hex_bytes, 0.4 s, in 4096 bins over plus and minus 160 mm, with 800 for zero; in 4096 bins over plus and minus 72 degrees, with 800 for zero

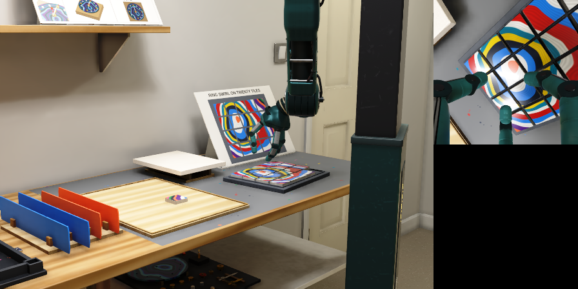R 160 385 1817, -27 96 7, 91 28 -30, 57, tips 0 -37 153, 32 18 152, -32 19 153. Base. Camera 479, 0 19 98, 100 0 0

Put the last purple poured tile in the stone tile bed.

35750690783C7206069E18008008008008008008158017FF800800800
